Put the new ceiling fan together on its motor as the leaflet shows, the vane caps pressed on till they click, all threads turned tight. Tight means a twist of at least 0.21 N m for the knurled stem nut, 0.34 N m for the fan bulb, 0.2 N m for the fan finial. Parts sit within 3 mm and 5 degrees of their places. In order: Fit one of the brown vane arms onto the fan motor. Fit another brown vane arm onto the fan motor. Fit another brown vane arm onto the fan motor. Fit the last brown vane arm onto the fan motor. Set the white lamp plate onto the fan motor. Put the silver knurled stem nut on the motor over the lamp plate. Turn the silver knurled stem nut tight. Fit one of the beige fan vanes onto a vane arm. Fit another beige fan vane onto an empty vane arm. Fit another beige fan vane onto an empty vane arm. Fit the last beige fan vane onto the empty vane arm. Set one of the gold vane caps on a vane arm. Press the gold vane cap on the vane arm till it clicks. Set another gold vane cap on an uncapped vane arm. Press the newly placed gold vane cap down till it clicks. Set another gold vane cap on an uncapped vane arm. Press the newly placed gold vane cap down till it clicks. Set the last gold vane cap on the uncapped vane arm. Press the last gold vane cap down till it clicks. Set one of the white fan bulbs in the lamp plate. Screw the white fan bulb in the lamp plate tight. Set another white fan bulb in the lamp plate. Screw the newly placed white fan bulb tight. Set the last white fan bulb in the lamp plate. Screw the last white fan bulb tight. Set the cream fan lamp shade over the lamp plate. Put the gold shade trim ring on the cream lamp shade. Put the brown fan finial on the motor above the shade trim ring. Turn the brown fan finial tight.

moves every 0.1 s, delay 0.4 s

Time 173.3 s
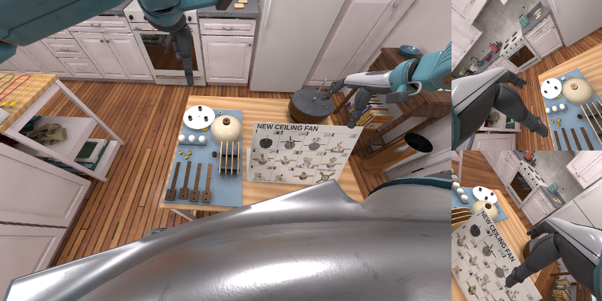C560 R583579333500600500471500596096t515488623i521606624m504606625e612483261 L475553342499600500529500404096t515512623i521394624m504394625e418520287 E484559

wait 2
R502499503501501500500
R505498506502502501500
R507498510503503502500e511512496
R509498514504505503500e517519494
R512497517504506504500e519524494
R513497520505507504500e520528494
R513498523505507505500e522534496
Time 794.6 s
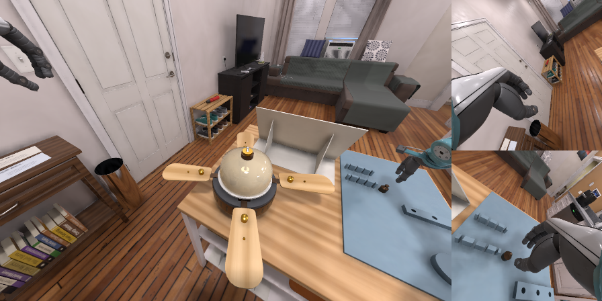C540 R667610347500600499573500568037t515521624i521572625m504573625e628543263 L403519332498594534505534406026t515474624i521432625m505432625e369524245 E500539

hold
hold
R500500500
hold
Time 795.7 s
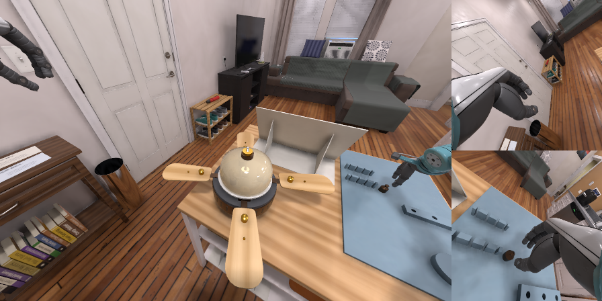C540 R666617348500600500573500568037t515521624i521572625m504573625e626545266 L403519332498594534505534406026t515474624i521432625m505432625e369524245 E500539

hold
R500501500
hold
hold
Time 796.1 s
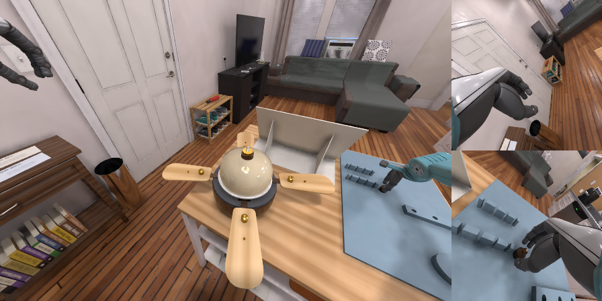C540 R665627349500600500573500568037t515521624i521572625m504573625e622551270 L403519332498594534505534406026t515474624i521432625m505432625e369524245 E500539

hold
Rt500504500i500496500m500496500
hold
Rt500504500i500496500m500496500
Rt500504500i500496500m500496500
Ri500496500m500496500
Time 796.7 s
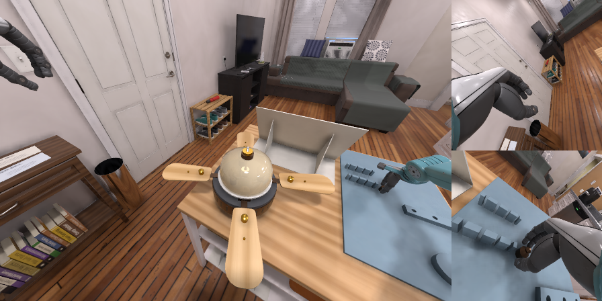C540 R665628349500600500573500568037t515521624i521572625m504573625e622551270 L403519332498594534505534406026t515474624i521432625m505432625e370524245 E500539

Rt500503500i500496500m500496500
Rt500503500i500496500m500496500
Rt500504500i500496500m500496500
Rt500499500i499500500m500496500
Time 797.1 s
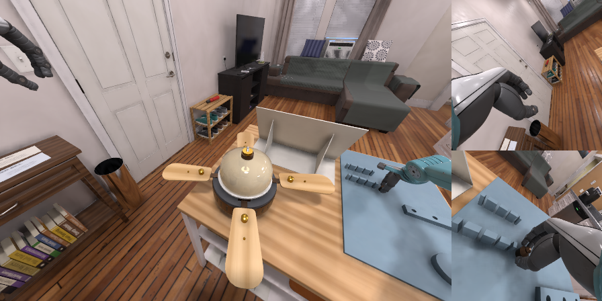C540 R665628349500600500573500568026t515526624i521567625m504568625e622551270 L403519332498594534505534406026t515474624i521432625m505432625e369524245 E500539

Rt500502500i500499500m500501500
Rt500507498i500496498m500499499
Rt501513497i500493498m500498499
Rm500497499
